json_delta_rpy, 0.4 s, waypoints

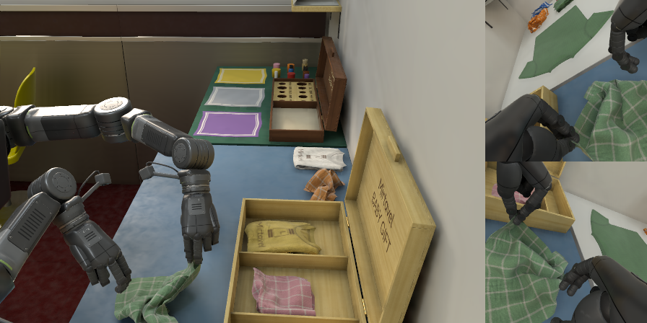R 469 -164 892, 6 8 -100, 82 -58 0, 38, tips 15 21 124, 23 73 125, 6 73 125, -10 40 66, -22 39 59. L 628 -95 902, 1 0 -100, -21 98 0, 0, tips 15 -46 124, 25 -48 125, 6 -51 125, -10 -43 56, -22 -42 51. Base. Camera 804 -889 1561, -8 88 -47, 100 8 -1

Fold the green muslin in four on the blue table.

{"right": {"position": {"x": 4.0, "y": 33.9, "z": -20.1}, "rotation": {"roll": -2.3, "pitch": 1.9, "yaw": -12.4}, "thumb": {"thumb_x": 0.1, "thumb_y": -0.2, "thumb_z": 0.0}, "index": {"index_x": 0.0, "index_y": 0.3, "index_z": 0.0}, "middle": {"middle_x": 0.0, "middle_y": 0.1, "middle_z": 0.0}, "ring": {"ring_x": 0.0, "ring_y": -0.1, "ring_z": 0.0}, "little": {"little_x": 0.6, "little_y": 0.1, "little_z": -0.5}}, "left": {"position": {"x": 0.3, "y": -0.1, "z": 0.1}, "thumb": {"thumb_x": 4.8, "thumb_y": -30.1, "thumb_z": -16.6}, "index": {"index_x": -6.6, "index_y": 14.8, "index_z": -7.3}, "middle": {"middle_x": -1.9, "middle_y": 15.1, "middle_z": -9.0}, "ring": {"ring_x": -0.2, "ring_y": -0.4, "ring_z": -0.2}, "little": {"little_x": 0.6, "little_y": 0.4, "little_z": 0.4}}, "base": {"forward": 0.1, "left": 0.0, "turn_left": 0.0}}
